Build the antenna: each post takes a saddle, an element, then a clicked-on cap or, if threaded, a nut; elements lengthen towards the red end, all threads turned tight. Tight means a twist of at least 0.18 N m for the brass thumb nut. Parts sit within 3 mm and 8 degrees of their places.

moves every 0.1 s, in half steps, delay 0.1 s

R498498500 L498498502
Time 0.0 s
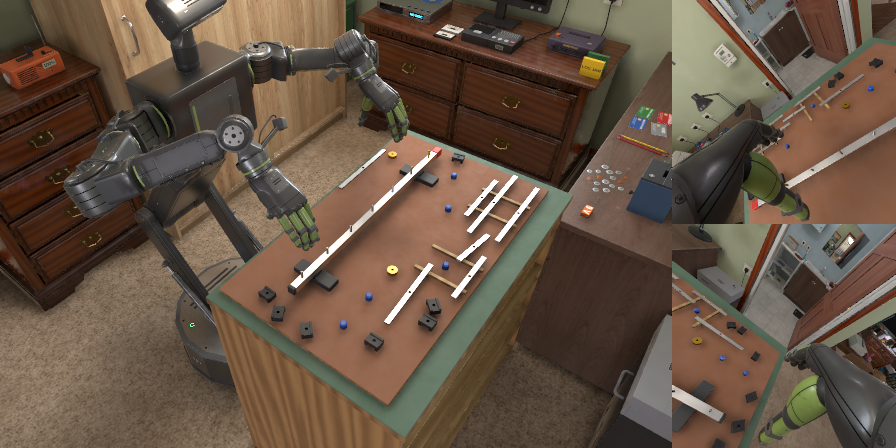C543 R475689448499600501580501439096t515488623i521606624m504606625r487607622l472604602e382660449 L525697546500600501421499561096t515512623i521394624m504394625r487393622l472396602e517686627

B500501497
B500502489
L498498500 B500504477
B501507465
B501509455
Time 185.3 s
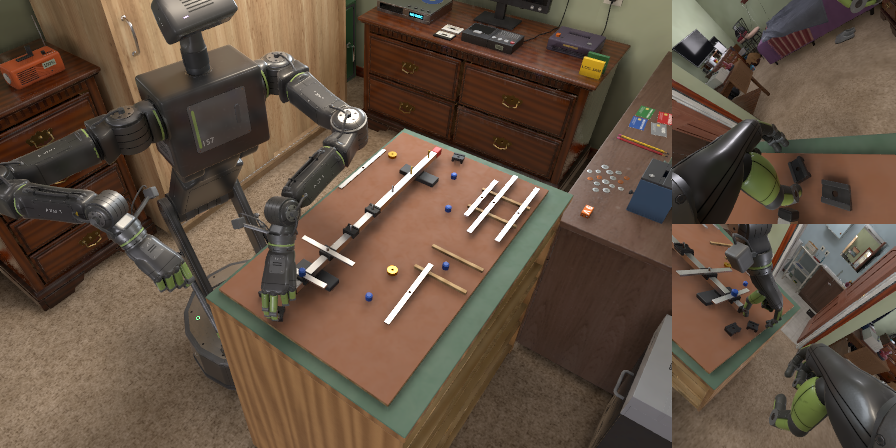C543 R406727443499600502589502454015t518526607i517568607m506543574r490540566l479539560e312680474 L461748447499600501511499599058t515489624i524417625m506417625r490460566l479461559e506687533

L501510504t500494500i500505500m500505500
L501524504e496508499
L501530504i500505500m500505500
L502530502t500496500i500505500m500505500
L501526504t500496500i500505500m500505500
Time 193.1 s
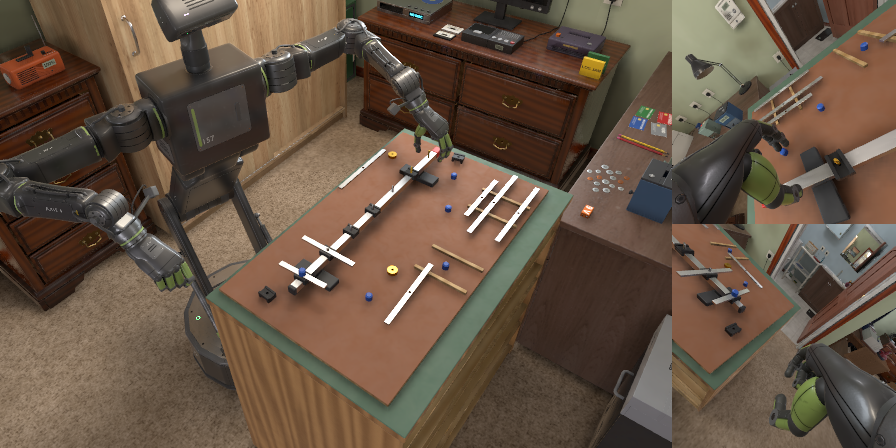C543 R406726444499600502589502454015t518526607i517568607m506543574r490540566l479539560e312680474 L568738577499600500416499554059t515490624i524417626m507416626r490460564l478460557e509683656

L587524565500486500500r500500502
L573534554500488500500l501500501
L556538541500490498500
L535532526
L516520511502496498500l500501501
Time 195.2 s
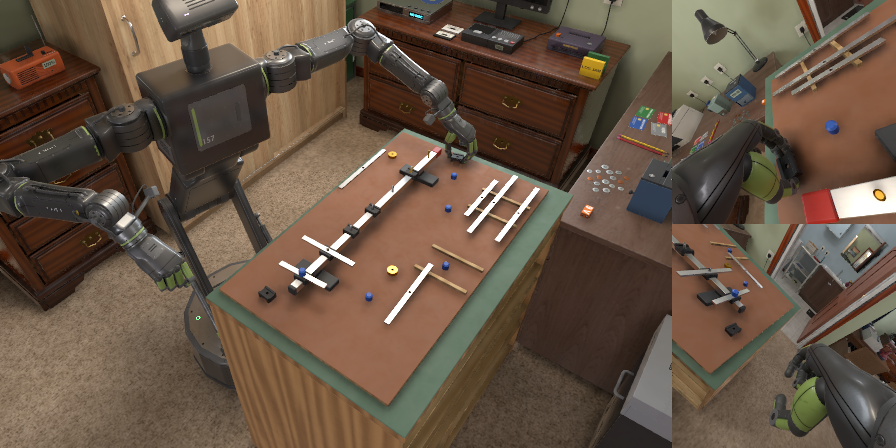C543 R406726444499600502589502454015t518526607i517568607m506543574r490540566l479539560e312680474 L592758595499600500409500542034t515480624i524432626m506432626r490460566l479461560e515682649

L498494500t502478495i499510497m500510496
L498490500500502500500r500500497l501499497
L500484500i498511497m499511496r500500497l501499497e494508503
L498470498r500500497
L491456498t502479495r500500497l500500498
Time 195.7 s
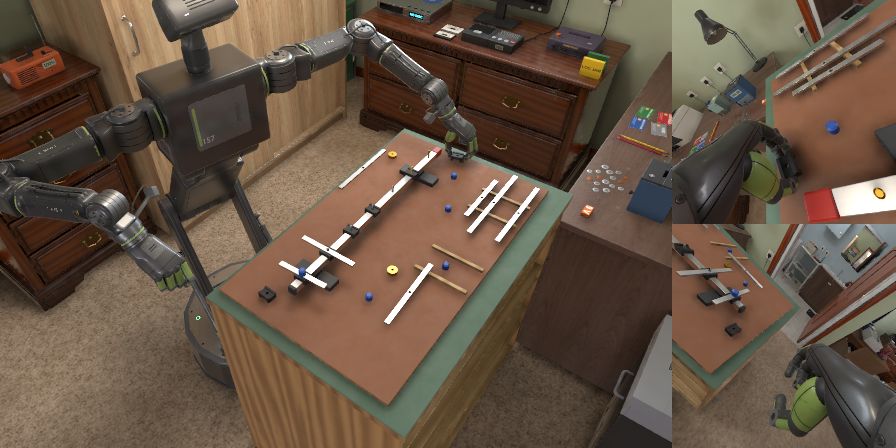C543 R406727444499600502589502454015t518526607i517568607m506543574r490540566l479539560e312680474 L592756595499600500409499542031t515479624i524433625m506433625r490460562l479460555e514683651

L476442492500506500500
L459436485500510500500m500510497r500499497l500500498
L439438477500514500500
L423446469500518500500
L419456468500520500500i499510498r500499498l500499499
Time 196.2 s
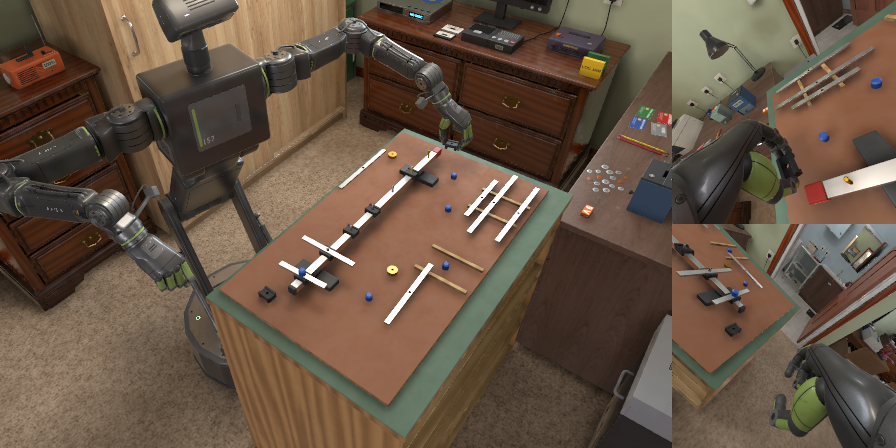C543 R406726444499600502589502454015t518526607i517568607m506543574r490540566l479539560e312680474 L582740591500600500413500550031t515479624i523433625m506433625r490459558l479460552e507683657

L423466469500520502500e475508519
L445478478500516502500
L467488484r499499499l500499499
L484494493498504502500
hold
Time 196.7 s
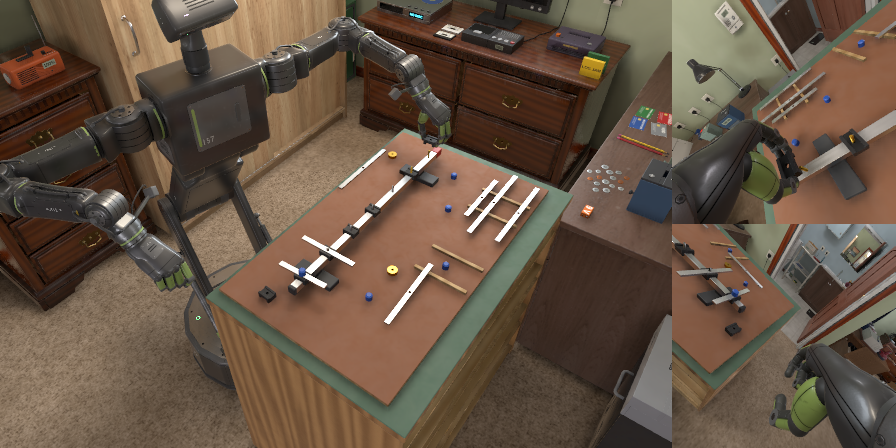C543 R406726444499600502589502454015t518526607i517568607m506543574r490540566l479539560e312680474 L567734585500600500421500561031t515479624i523433626m506433626r490458556l478459551e503684660

hold
hold
hold
L500504498
L500508498502502500500
L502518498502504500500
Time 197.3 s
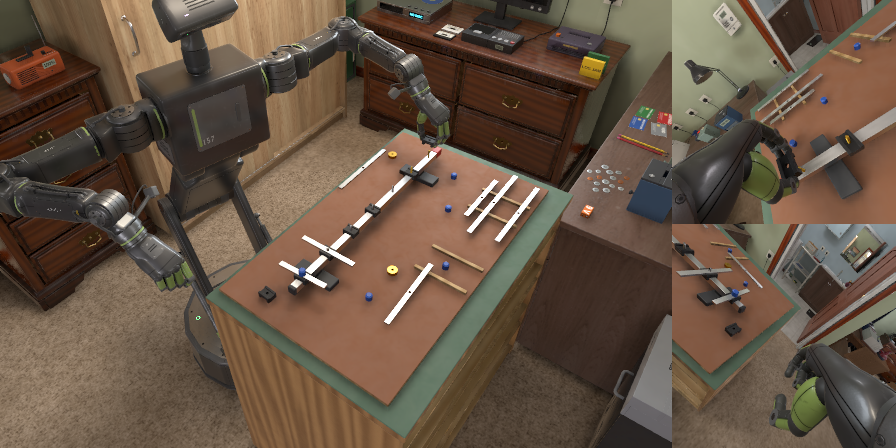C543 R406726444499600502589502454015t518526607i517568607m506543574r490540566l479539560e312680474 L566734585499600500421499562031t515479624i523433626m506433626r490458556l478458551e503683660

L502526498
L500528498
L498528500
L500526500
L500526500
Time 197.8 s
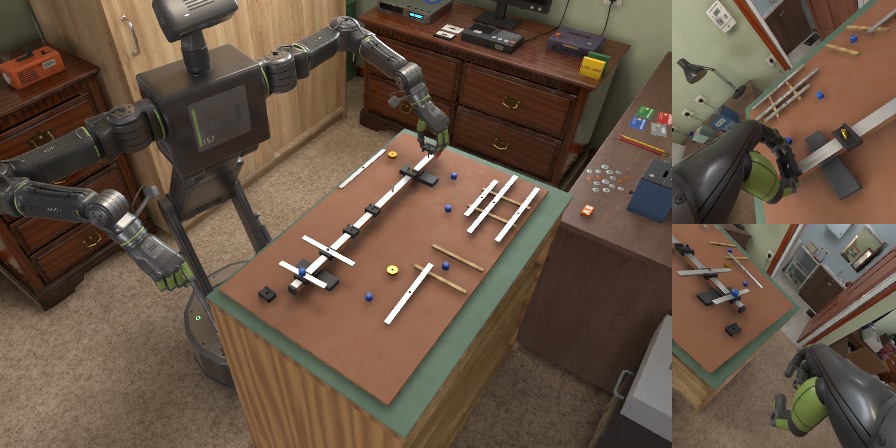C543 R406726444499600502589502454015t518526607i517568607m506543574r490540566l479539560e312680474 L567742585499600500422499563031t515479624i523432626m506433626r490458556l478458551e504683660

L498526500500500498500
L498522500
L500516500
L500512500e502508498
L500512500
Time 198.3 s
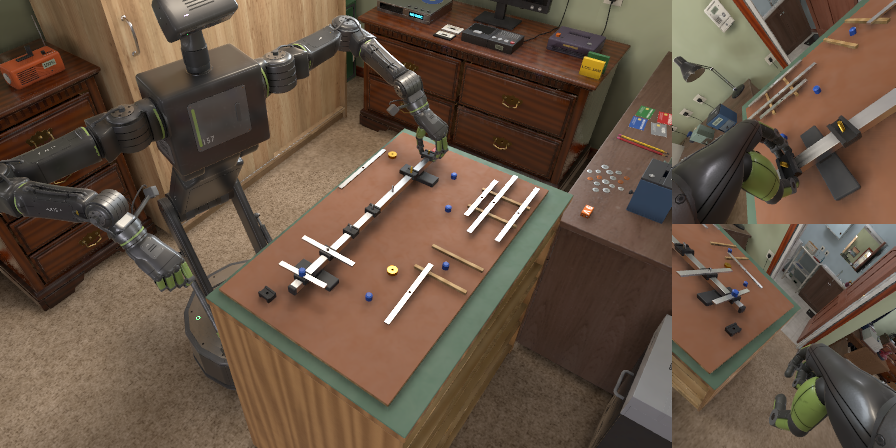C543 R406726444499600502589501454015t518526607i517568607m506543574r490540566l479539560e312680474 L567747584500600500422500563031t515478624i523433626m506433626r490458556l478458551e504683659

hold
hold
hold
L498498500t500489498i500505499m500505498
L498496500500498500500t500501500i500501500m500501500
L500490500t500502500i500498500m500498500
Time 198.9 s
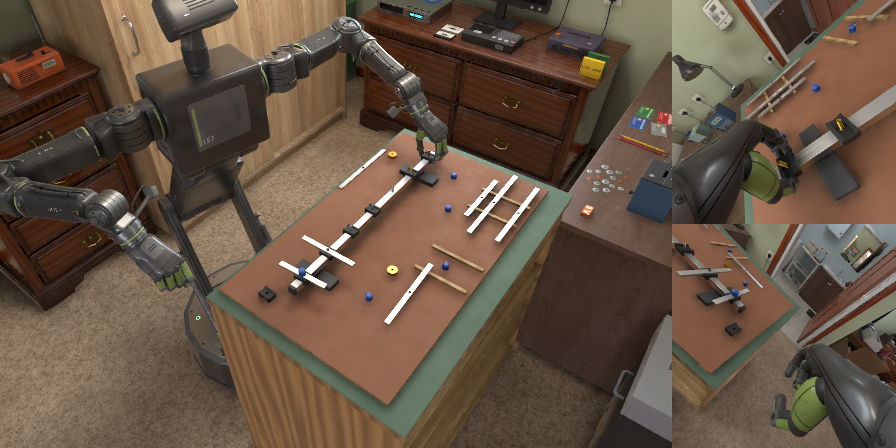C543 R406726444499600502589502454015t518526607i517568607m506543574r490540566l479539560e312680474 L567748584500600500422500563032t515479624i524432626m507432626r490458556l478458551e504684659

L502480498500502500500t500504500i499496500m500496500
L506464491t501507500i500490500m500490500r500501502l500501501
L516456479t500506500m500491500r500502506l501503503
L535460459t500501500i500495499m500495499r500500505l501502505
L550472442t500498500r500500503
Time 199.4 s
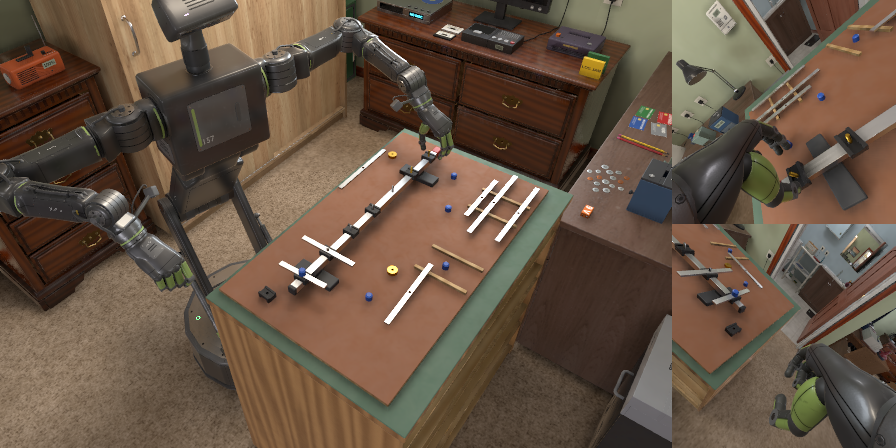C543 R406726444499600502589501454015t518526607i517568607m506543574r490540566l479539560e312680474 L571740580500600500423500563049t515486624i524422626m507422626r490459561l479461554e509683656

L564494425500498500500r500500502l500500502
L572514416r500500502l500500502
L576526413500498500500i500501500r500500502
L576528413r500500502l501500502
L567526423r500500502
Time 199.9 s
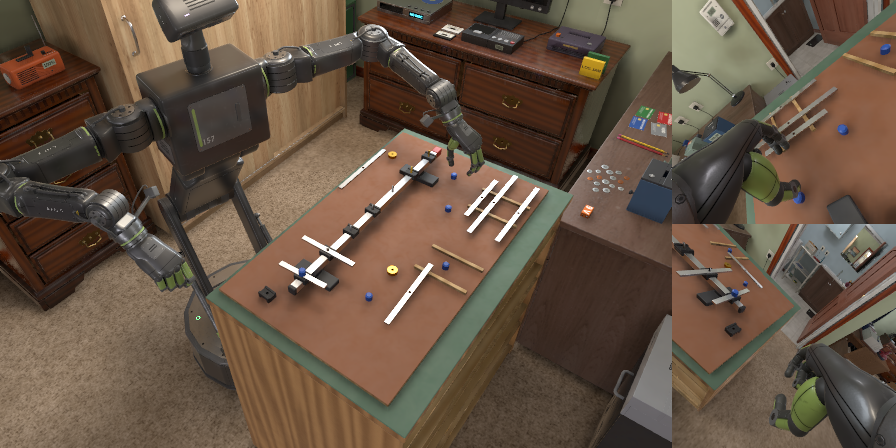C543 R406726443499600502589502454015t518526607i517568607m506543574r490540566l479539560e312680474 L591744558498600500422498562047t515484624i523423625m507422625r490459564l478461557e528681632

L558522437l500500502e537498412
L541514456r500500501
L524508473r500501501l500500501
L510504490500498498500
hold
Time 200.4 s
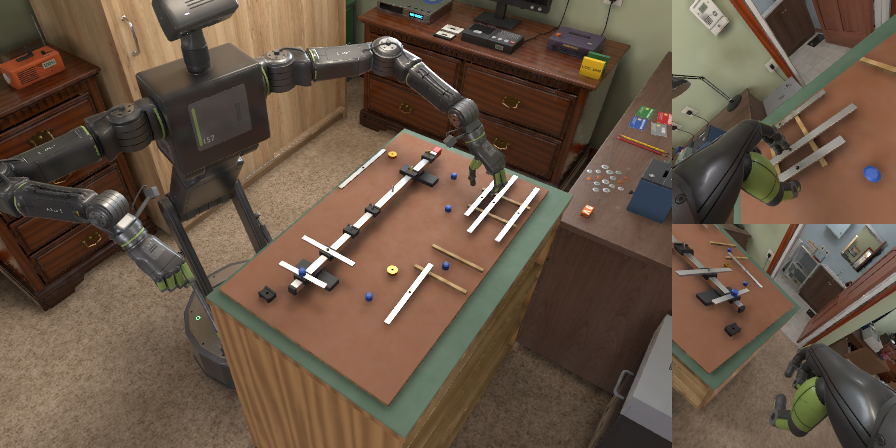C543 R406727443499600502589502454015t518526607i517568607m506543574r490540566l479539560e312679474 L601748546499600500421499562046t515484624i523423625m507422625r490460566l478461559e534681616

hold
hold
hold
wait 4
L498498502t500488500i500511500m500511500
L498500502500498500500
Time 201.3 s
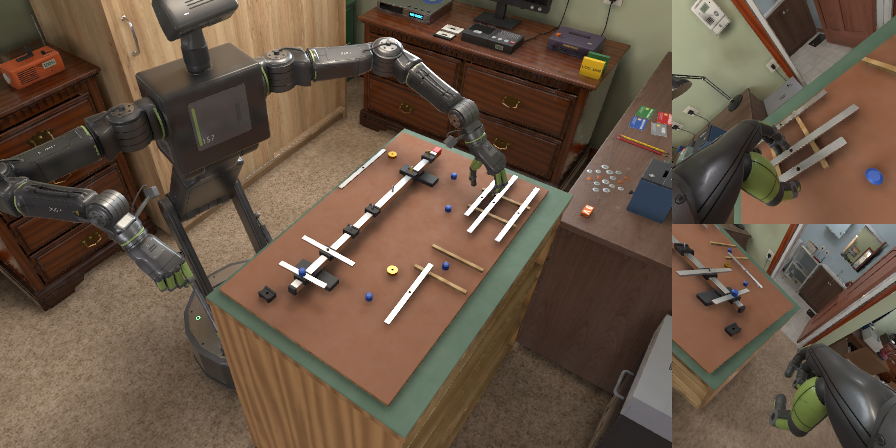C543 R406726443499600502589502454015t518526607i517568607m506543574r490540566l479539560e312679474 L601748547499600500421499562046t515484624i523424625m507423625r490460566l478461559e534681616

L498504502t500489500i500511500m500511500
L498506500500502500500t500495499i500502500m500502500
L498506500t500497500i500502500m500503500
L498504500t500495498i500502499m500503499
L498504500t500499500i500502500m500502500
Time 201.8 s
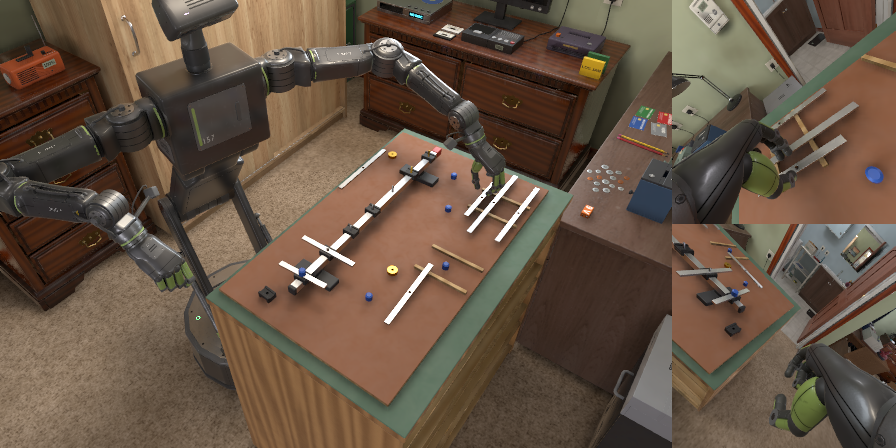C543 R406726443499600502589502454015t518526607i517568607m506543574r490540566l479539560e312679474 L601750547499600500421499562020t515470624i523435625m507435625r490460566l478461559e534682616

L498506500t500495499i500503500m500503499r500500499
L498508500t500503501i500498501m500499501r500500501
L498508500t500502501i500499501m500499501r500500501
L498506500i500499500
L498506500
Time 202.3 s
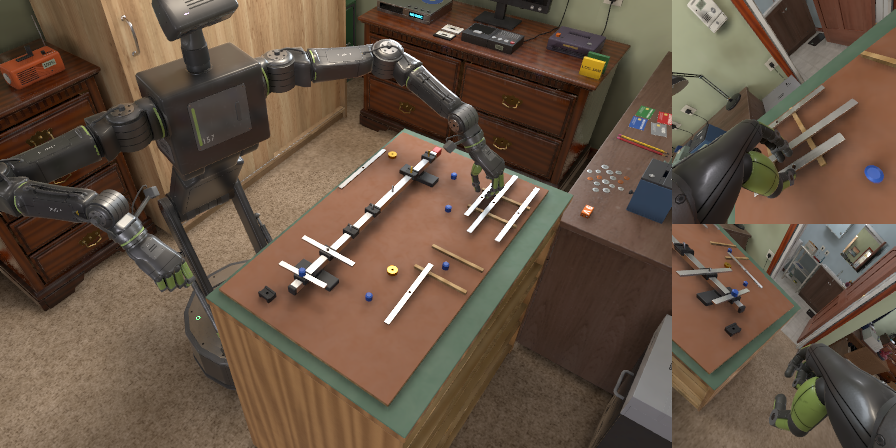C543 R406726443499600502589502454015t518526607i517568607m506543574r490540566l479539560e312679474 L602752547499600501421499562019t515470624i523436626m507436626r490460566l478461559e534683615

L498508500
L498508500
L498512502
L498514502
L498510500
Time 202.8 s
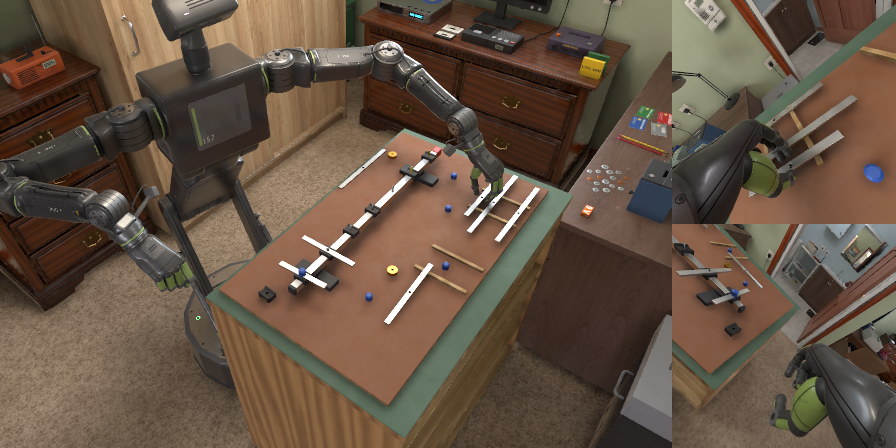C543 R406726443499600502589502454015t518526607i517568607m506543574r490540566l479539560e312679474 L601756547499600500421499562019t515470625i523436625m507436626r490460566l478461559e534684614

L498504500
hold
L498500502
hold
hold
L498500502500498500500t500497500i500502500m500503500
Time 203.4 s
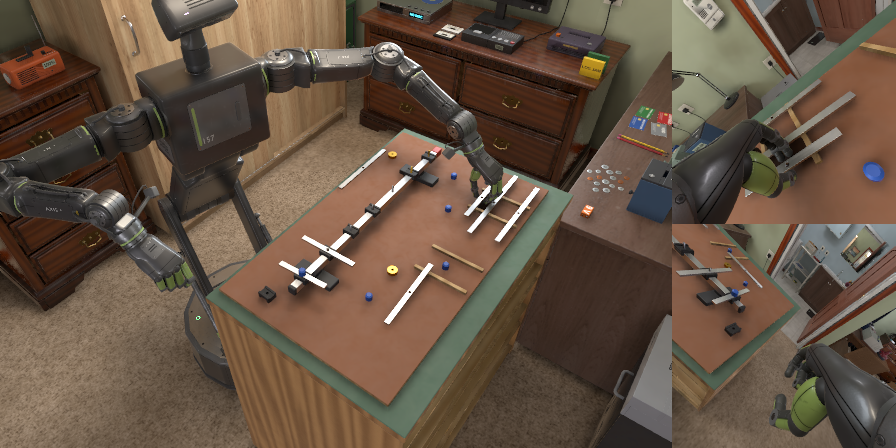C543 R406726443499600502589502454015t518526607i517568607m506543574r490540566l479539560e312679474 L602757547499600500421499562019t515470625i523436625m507436626r490460566l478461559e534684614

Lt500494500i500504500m500506500
Li500504500
L498498500500502500500t500495500i500505500m500506500
L498496500t500500499i500505500m500500499
L498494500t500494498i500501499m499503498r500500499
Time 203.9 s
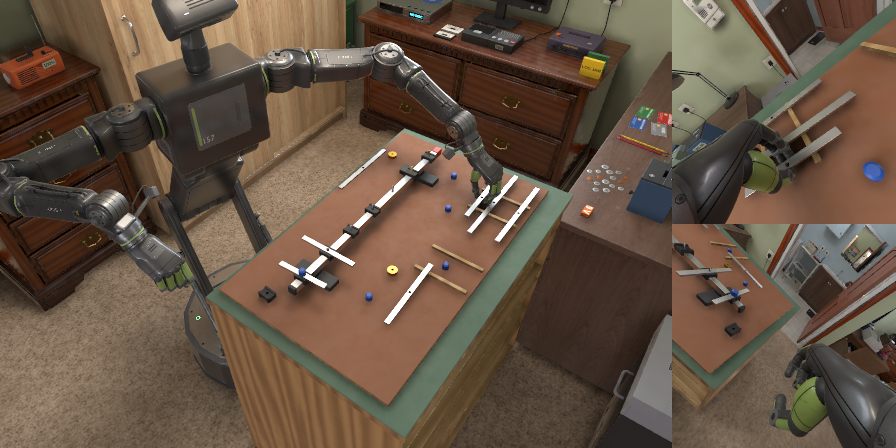C543 R406726443499600502589502454015t518526607i517568607m506543574r490540566l479539560e312679474 L601757547499600500421499562011t515467625i524441626m507441626r490460566l478461559e534684614

L498492502t501487496i499503498m499506497r500500497l501499498
L498486500t502481494i499505498m499509497
L494476499500502500500t502481493i499508497m500509496r500500497l501500497
L487466496500506500500t501483494r500500497l500500498
L465460486500516500500r500500497l500500498
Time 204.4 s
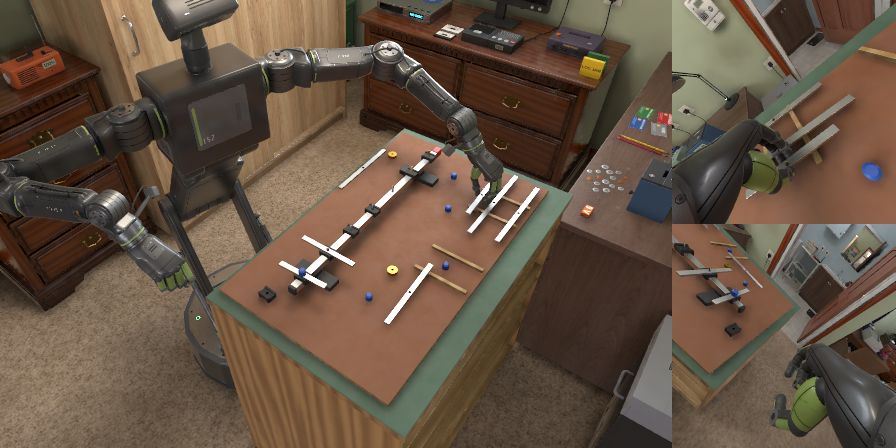C543 R406726443499600502589502454015t518526607i517568607m506543574r490540566l479539560e312679474 L600753546499600500423499563009t516464624i524440625m507441626r490460562l479461556e534683616

L439460477500526500500r500500497l500500498
L415462467500538500500r500500497l501499498
L397466460500548500500
Re500502500 L388470455500552500500r500499497l500499498e495488517
L388472455500552500500
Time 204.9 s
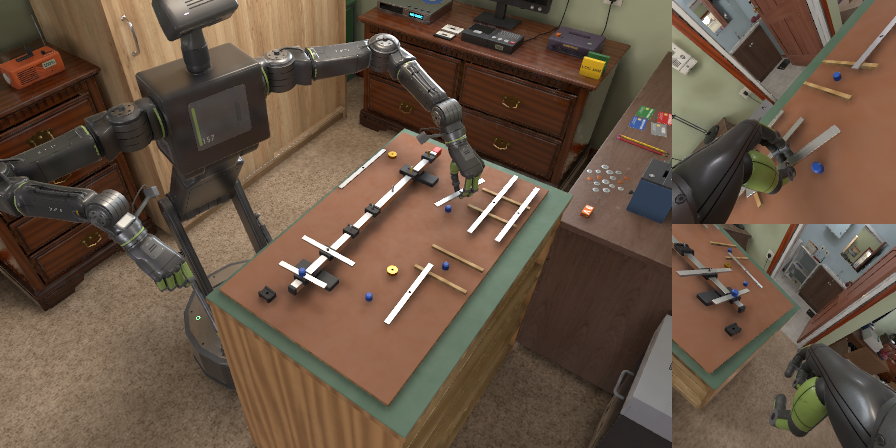C543 R406726444499600502589502454015t518526607i517568607m506543574r490540566l479539560e312679474 L580744538500600501447499585009t515465624i524441625m507441626r490460559l479460554e532681622

L386472454500552500500
L386472454500552502500r500499499l500499498
L384474454500552502500
L384478456500552502500
Re500502500 L384486454500554502500r499499499e512492465
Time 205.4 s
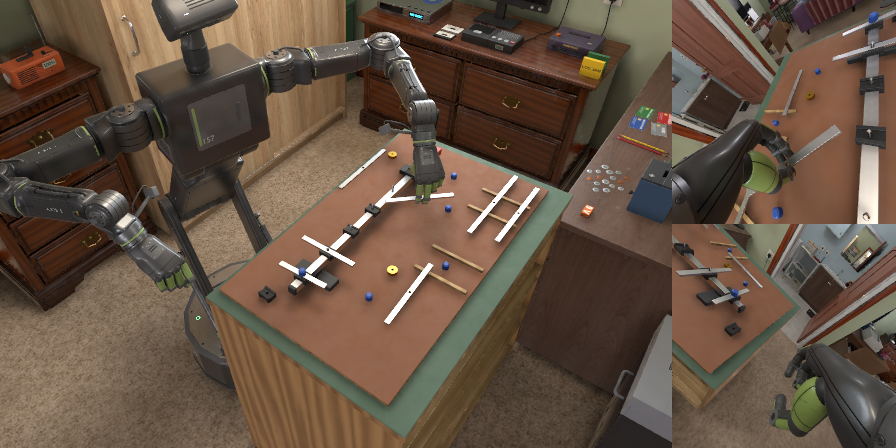C543 R406727443499600502589502454015t518526607i517568607m506543574r490540566l479539560e312679474 L546737524500600501499499600009t515465624i524441625m507441626r490458557l478458551e532679620

L386490454498552502500e512492455
L386492456498552500500e512496445
L389494457500552500500e512494441
L395494458500548500500
L406498462500542502500
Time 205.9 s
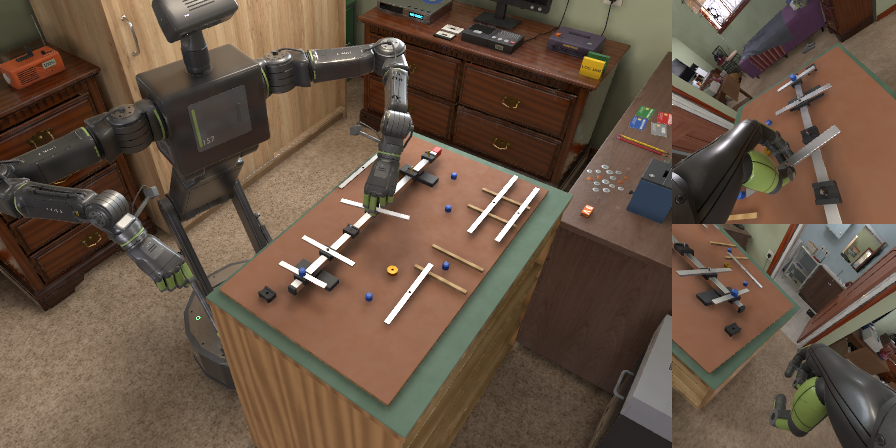C543 R406727443499600502589502454015t518526607i517568607m506543574r490540566l479539560e312680474 L516735511501600500547499588009t515465624i524441625m507441626r490458556l478458551e536678605

L430500474500532502500
L459498485500518500500
L483498495498508500500
hold
L501498504
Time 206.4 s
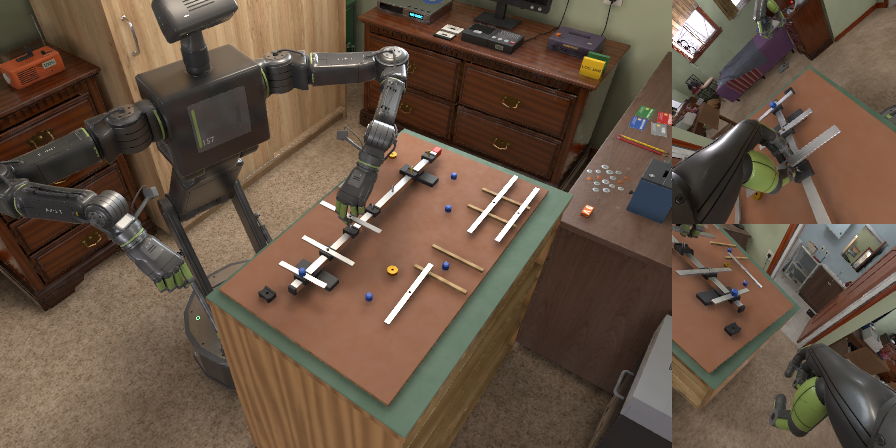C543 R406727443499600502589502454015t518526607i517568607m506543574r490540566l479539560e312680474 L505736507500600500561500579009t515465624i524441625m507441626r490458556l478458551e536678597

hold
hold
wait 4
L502502502500502498500
L503508504
L501516504498502498500
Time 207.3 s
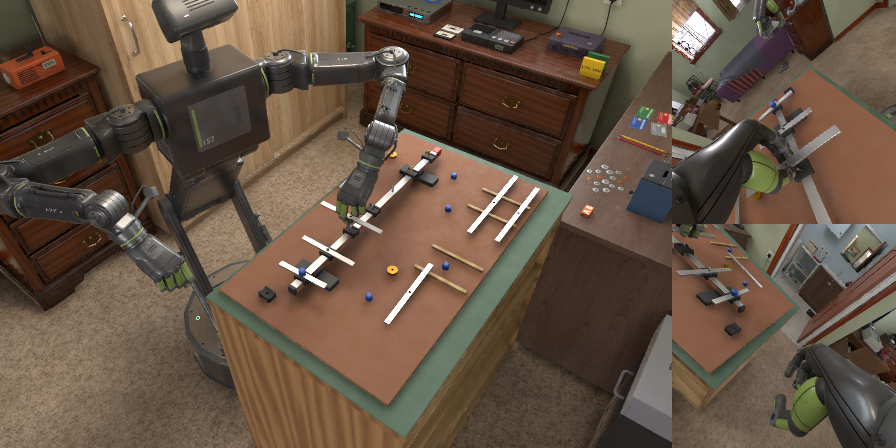C543 R406727443499600502589502454015t518526607i517568607m506543574r490540566l479539560e312680474 L505736507501600500561500579009t515465624i524441625m507441626r490458556l478458551e536679597

L500522502498502498500
L500522502500502498500
L500518502
L500516502
L500514502
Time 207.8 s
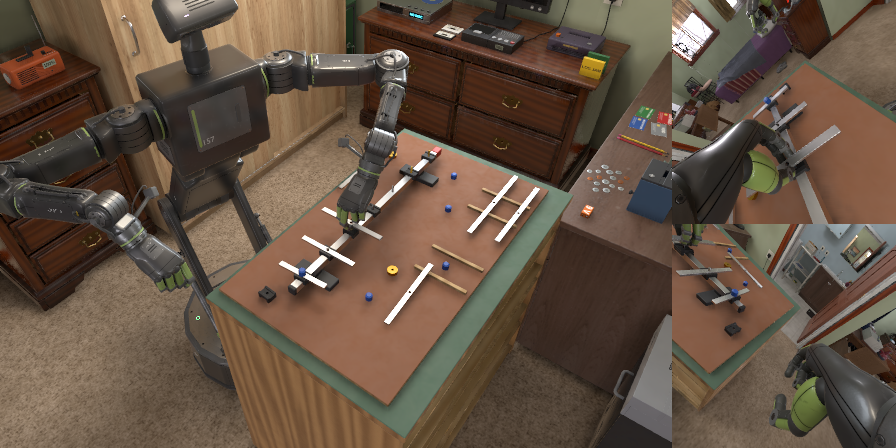C543 R406727443499600502589502454015t518526607i517568607m506543574r490540566l479539560e312680474 L506742507502600499562499578009t515465624i524441625m507441626r490458556l478458551e536681596

L498510502
L498506502
hold
hold
Lt501487496i499506498m499507497r500499500
L500498502500502500500t500496499i499502499m500502499r500499500
